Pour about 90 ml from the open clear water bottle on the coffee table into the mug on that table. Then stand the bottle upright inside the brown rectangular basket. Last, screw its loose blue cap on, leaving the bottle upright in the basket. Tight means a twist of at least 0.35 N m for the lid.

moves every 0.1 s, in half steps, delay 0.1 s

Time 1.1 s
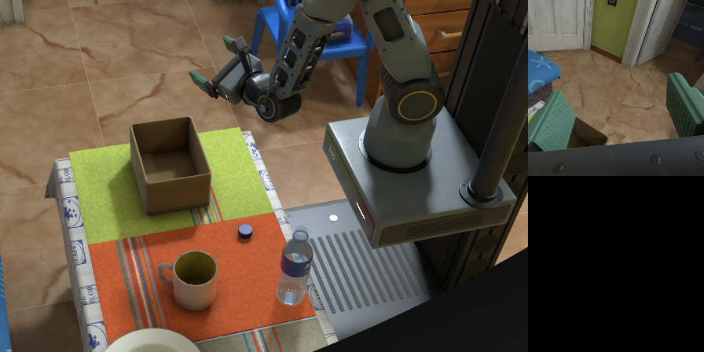C546 R495779601428506569563463569094e560696569

hold
R504498490
R507496474497500500500
R515490448492498500500
R522486420489498501500
R528482401487498499500
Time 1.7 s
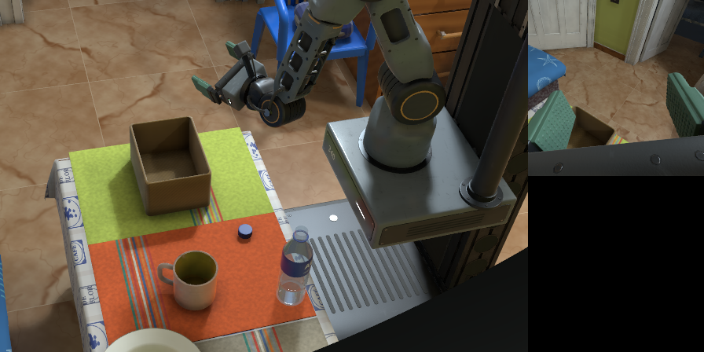C546 R498777593428509568562466570094e563695566

R532482394487498499500
R535482394486496501500
R533482392486496501500
R533484395486498498500
R533486395486498498500
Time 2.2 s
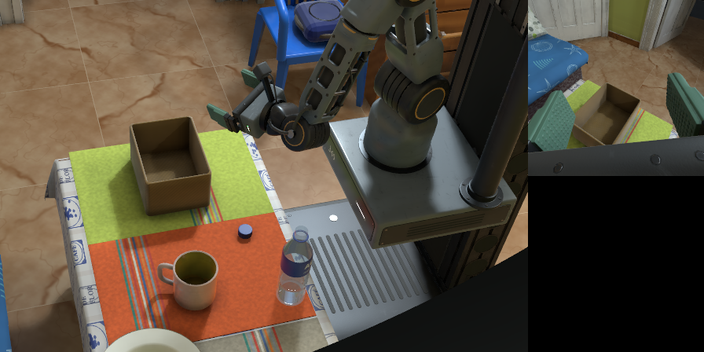C546 R506773568426516565561474575094e576691558

R538496399487498499500
R542506406487498499500
R548516414487500499500
R554526420487500499500
R559540426487500499500
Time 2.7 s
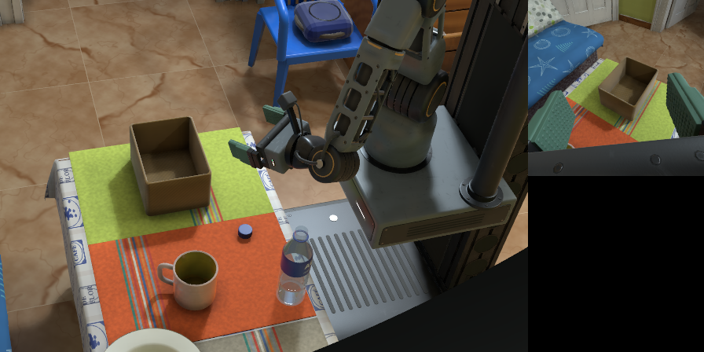C546 R518774540425525562560484579094e581692551

R563550433489498498500
R566558439490498499500
R571566443490500499500
R572570444489500498500
R572572447489500498500
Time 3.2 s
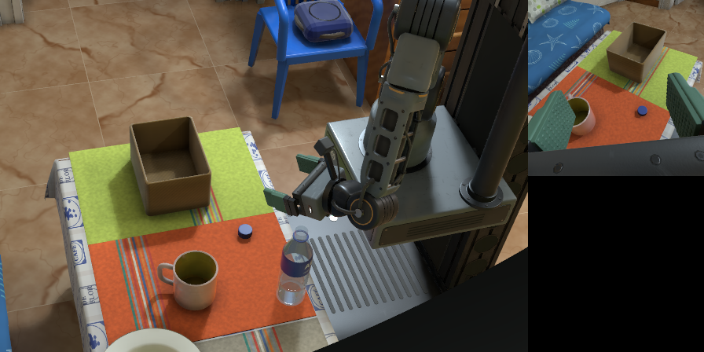C546 R536788523425532558558491581094e584698535

R574572448489500498500
R574572445490500496500
R572570447491500498500
R570568450491502498500
R557558458491502498500
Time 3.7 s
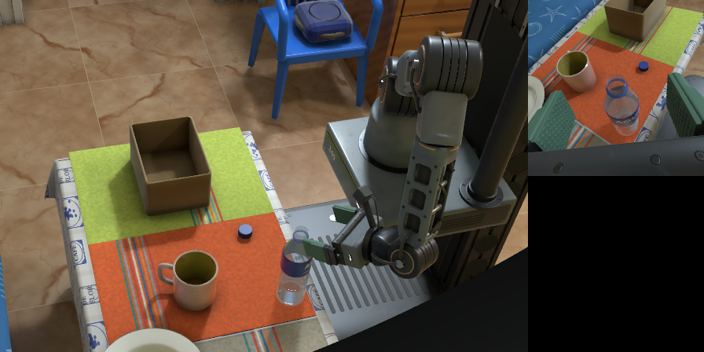C546 R556806509425538555558497581094e593709518

R541542470493500499500
R522524485
R508510494
R501502499499500499500
hold
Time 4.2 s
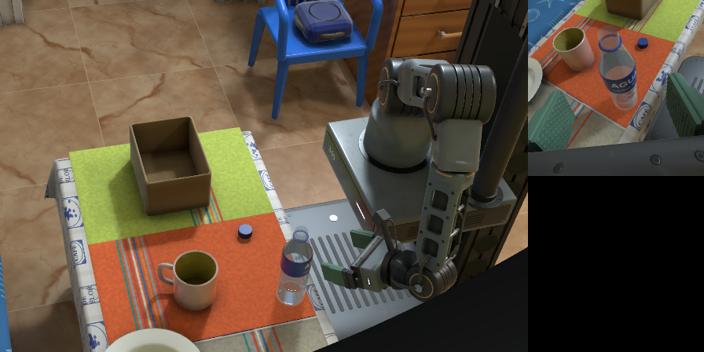C546 R564814504426540553558500581094e599717511

hold
R493508505500500497500
R483520509498500496500
R470540518497500494500
R458560529494500492500
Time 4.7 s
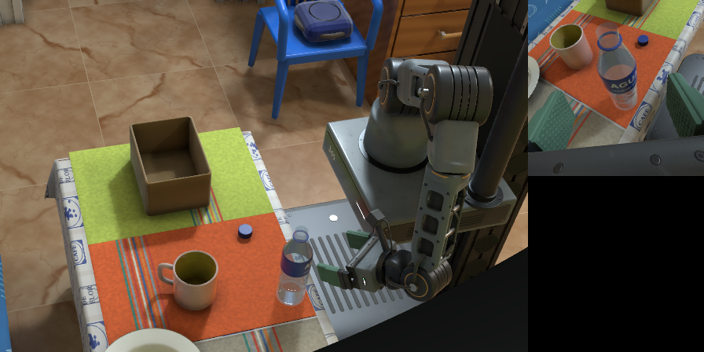C546 R561817505427543553558500581094e597717511

R451570536492500490500
R451568536494500492486
R453554533495500493500
R455536532
R464520527
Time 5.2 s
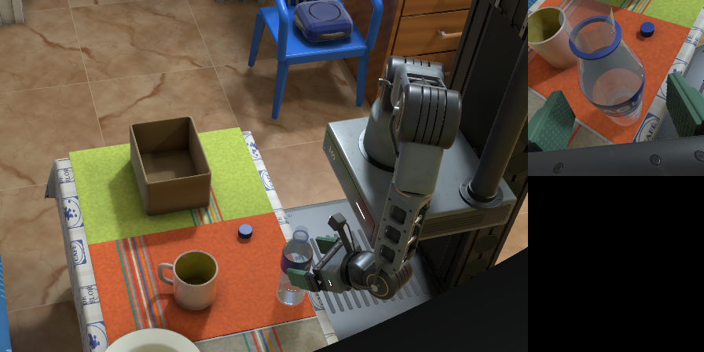C546 R548833514430550551559500581090e587725506

R474512520
R485506511
hold
hold
R500500500500500500497
hold
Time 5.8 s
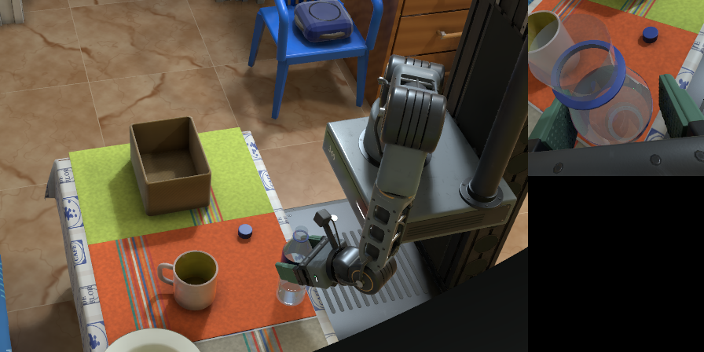C546 R543836517430550551558500581080e581727506

hold
hold
hold
R500498500500500500497
hold
R500500500500500500497
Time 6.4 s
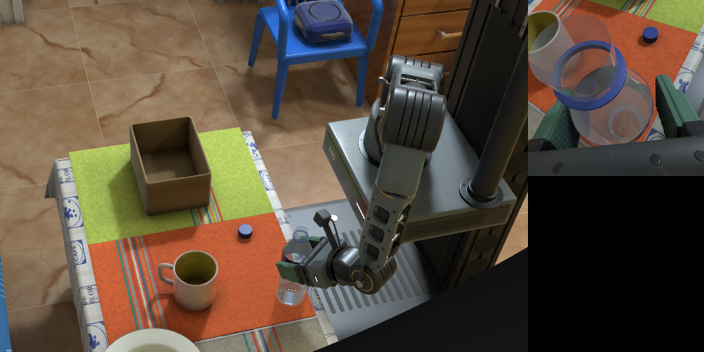C546 R543835517430550551558500581074e581727506

hold
R500500500499500501497
hold
R500500500500500500497
hold
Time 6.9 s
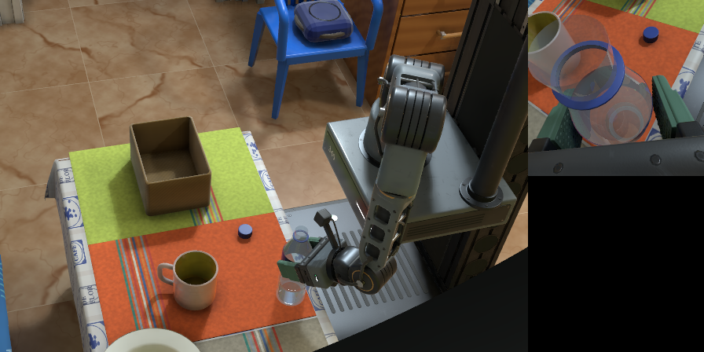C546 R543835517430550550558500581065e581727506

R500500500500500500497
hold
R500500500500500500497
hold
hold
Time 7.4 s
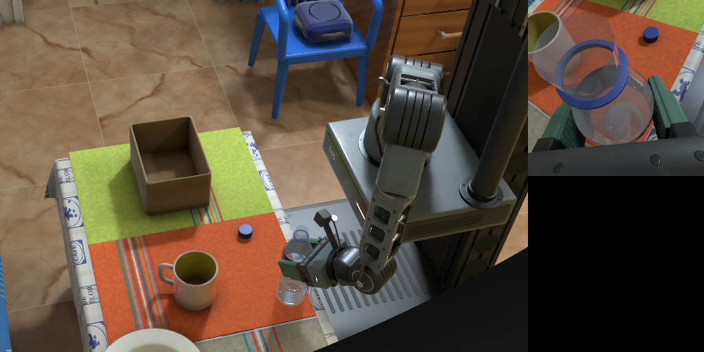C546 R543835517430550550558500581061e581727506

R500500500500500500497
hold
R501500501500500500497
R500490500500500500497
R500474500
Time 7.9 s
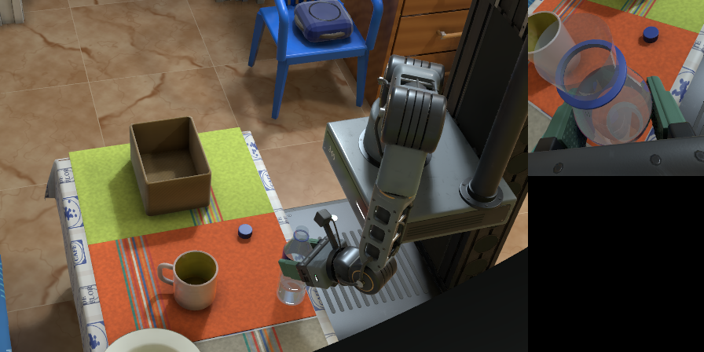C546 R544835517430550551558500581058e581727506

R500458500500500500497
R500450500
R500460500500500500497
R499480501
hold
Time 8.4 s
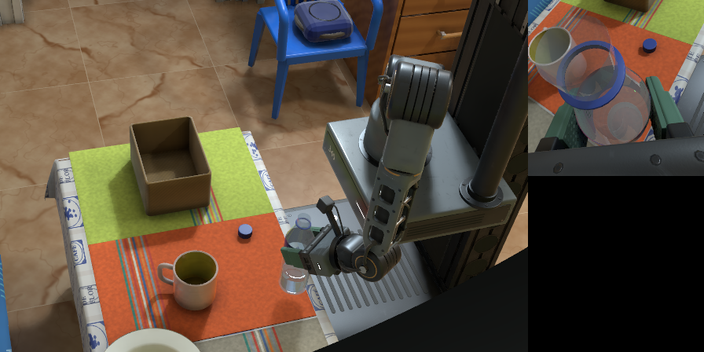C546 R544826517430550550558500581057e582719511

R500498500500500500497
hold
R500482500
R499458499
R481450491495498506497
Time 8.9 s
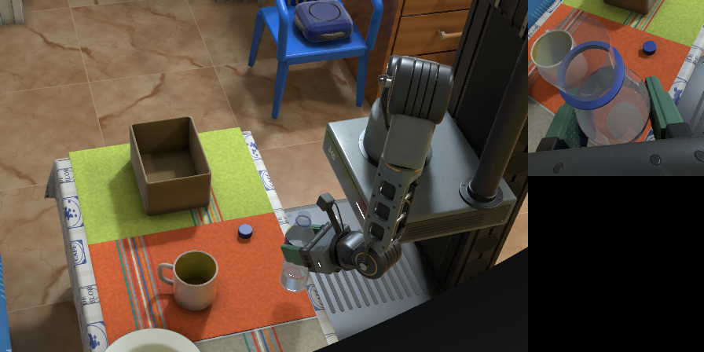C546 R543823517430550550558500581056e582717512

R455462478484496512500
R431478469477496517500
R419492464471494520500
R413500459470492521500
R414500457467492521500
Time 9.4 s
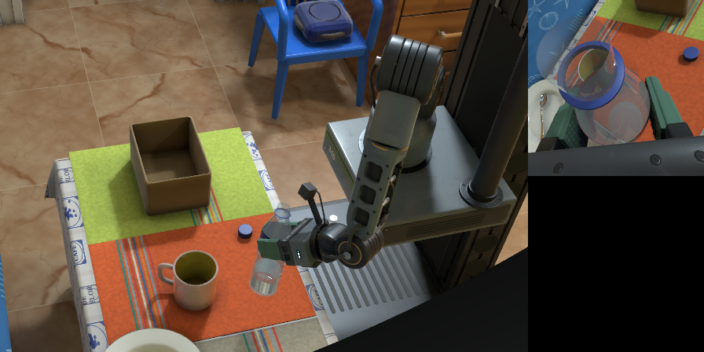C546 R528816510422549538554523581056e578712518

R414500457467492521500
R416504459467492521500
R416512459467492519500
R419520459467492519500
R420524460466492520500
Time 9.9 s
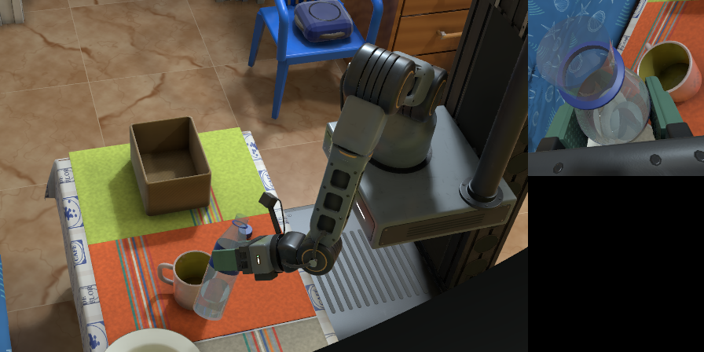C546 R505817499411542519541555572056e566718518

R422526461464492519500
R425526464465492517500
R429526468465492517500
R443524473465494517500
R458522481464496519500
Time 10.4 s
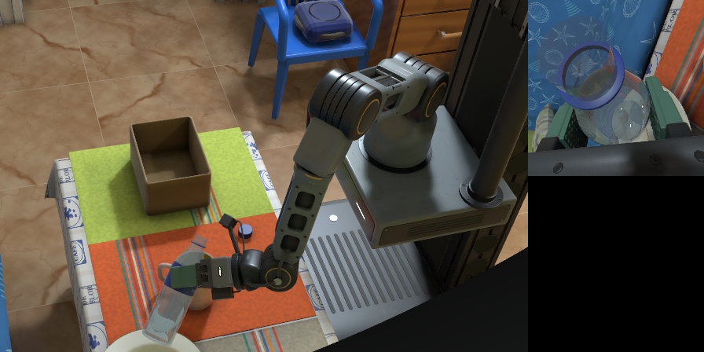C546 R486824490404530502526581553056e554731516

R474520487463496517500
R488520495464498516500
R499518499465498517500
R503518503467500516500
R503514506474500511500
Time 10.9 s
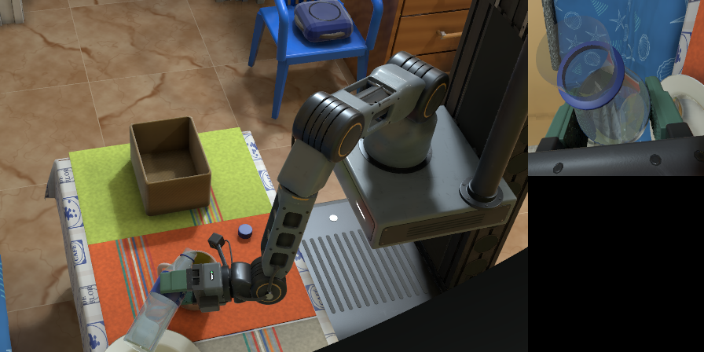C546 R481829487401513493511596524056e549743515

R502508504482500508500
R500504503490500505500
hold
R500498500499500501500
hold
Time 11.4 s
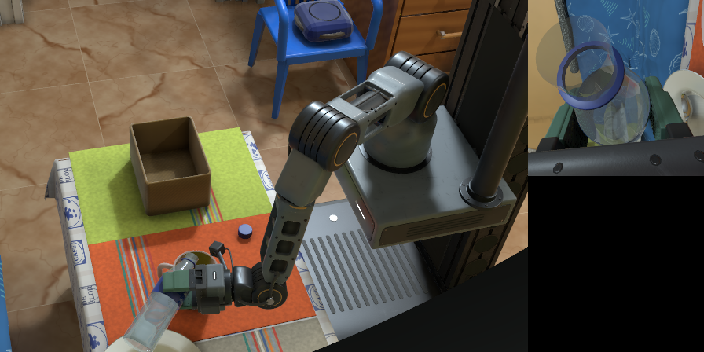C546 R481831488401507491506599513056e548748514

hold
R500496500496500502500
R500492500489500506500
R500490500485500508500
R501490501482500508500
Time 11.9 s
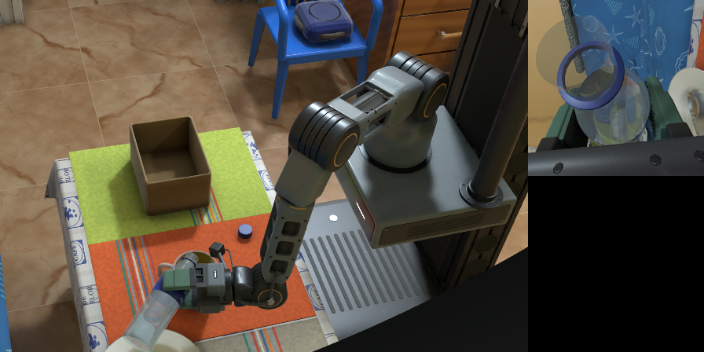C546 R481830488400504491503600508056e547748514

R500488503482500508500
R500488503485500508500
R500488503486500506500
R501488501487500505500
R501488501489500506500
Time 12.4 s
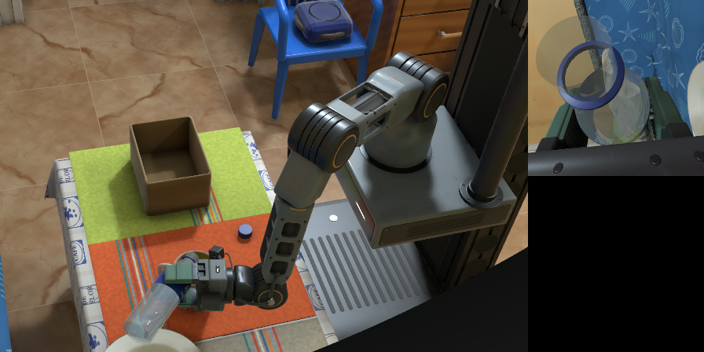C546 R481827488400497491497600493056e547749514

R501488501490500505500
R500490503492500503500
R500492503492500503500
R499494501494500503500
R500494500494500503500
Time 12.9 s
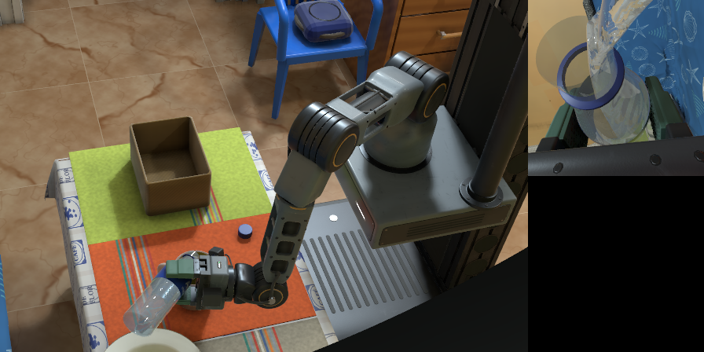C546 R482824489401492491494599485056e547748514

hold
hold
hold
hold
hold
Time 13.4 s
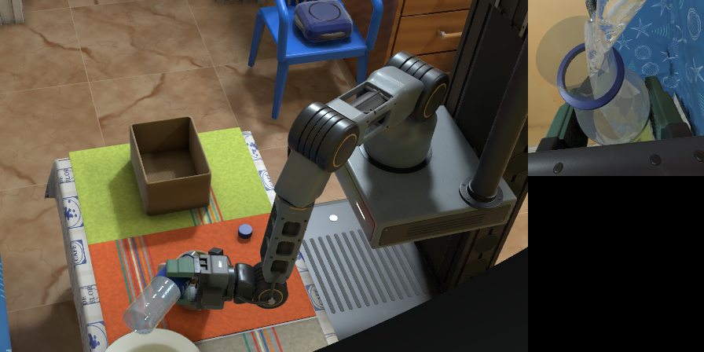C546 R482824489401491491493598483056e547748514

hold
hold
hold
hold
R500498500
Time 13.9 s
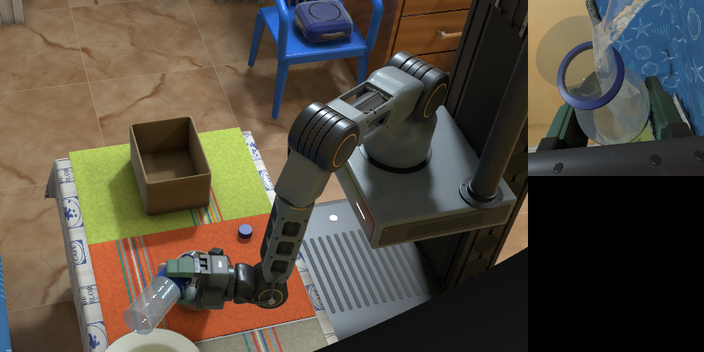C546 R482824489401491491493598483056e547748514

R499500499507500498500
R498504496517500494500
R497510494529500486500
R497514492539500481500
R498514493544500478500
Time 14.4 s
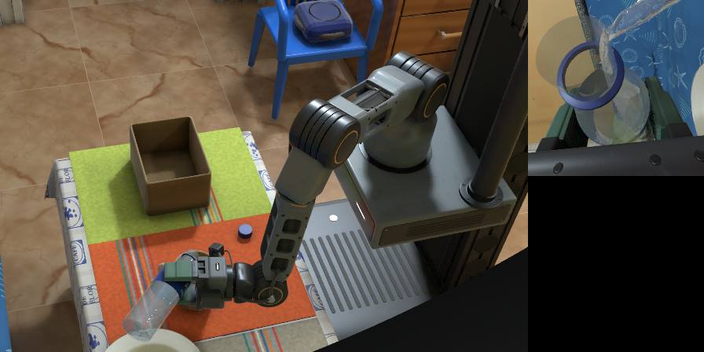C546 R481825488400497491498600495056e548746514

R498514496547500478500
R500512500542500481500
R501510501533500484500
R501504501519500491500
R501502501507500495500
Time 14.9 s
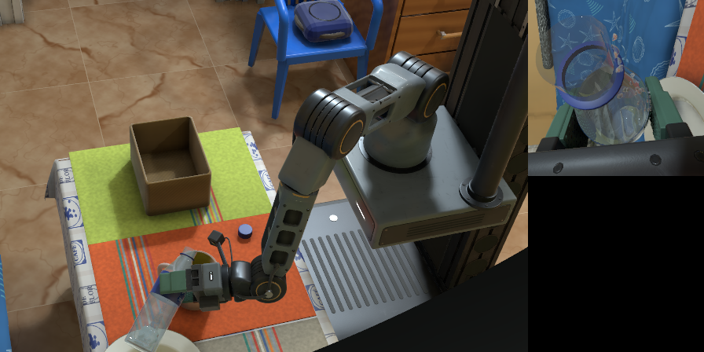C546 R481828487402519495516592535056e549741515

R500500500
hold
hold
hold
hold
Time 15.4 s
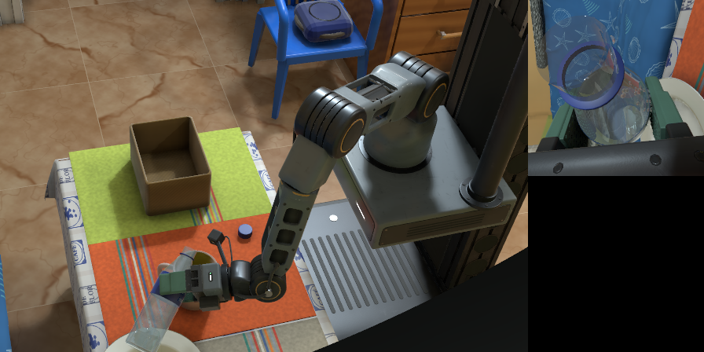C546 R481829487402520495517592536056e549741515

hold
hold
hold
hold
hold
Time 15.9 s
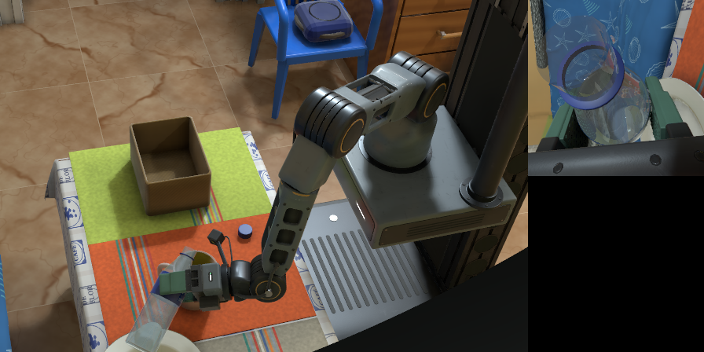C546 R481829487402520495517592536056e549741515

R498490523507500498500
R495480547514502494500
R491468575522502488500
R490462594529502486500
R488458605532502486500
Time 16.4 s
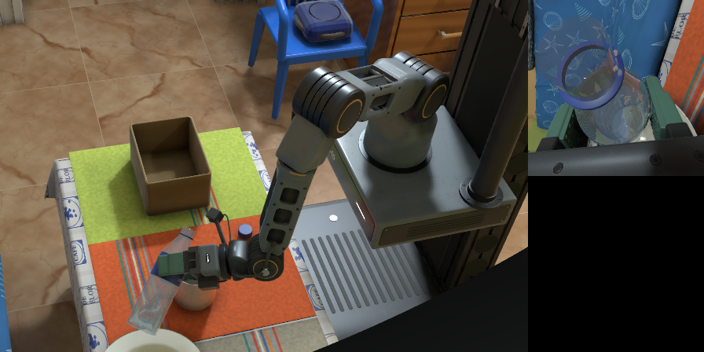C546 R480825496403525498521587545056e548734520

R490460607530502484500
R491460608529502486500
R494460608529504486500
R494460608530504484500
R493460609530504484500
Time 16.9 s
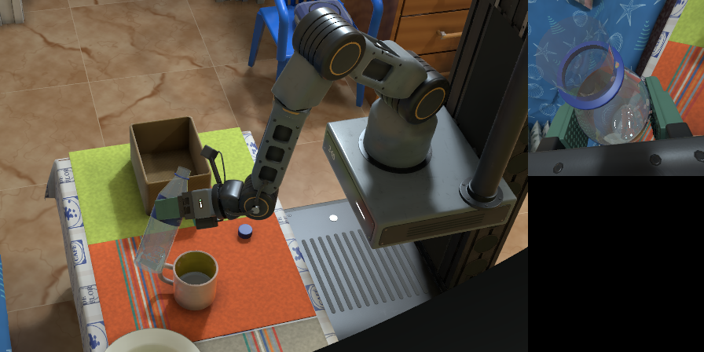C546 R477813528408539510534565568056e546716538

R493466612530502484500
R494472614530502484500
R496480615530502484500
R496486615530504484500
R497490616530504484500
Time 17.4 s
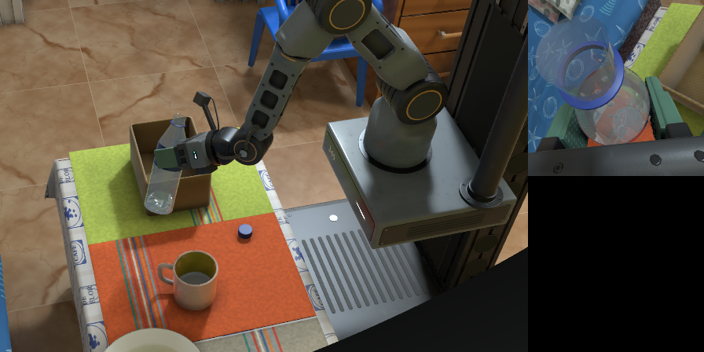C546 R476806555414546522542540581056e549705556

R497488616530502484500
R499486618532502483500
R500484610530504484500
R500486586524502489500
R499490558515502492500
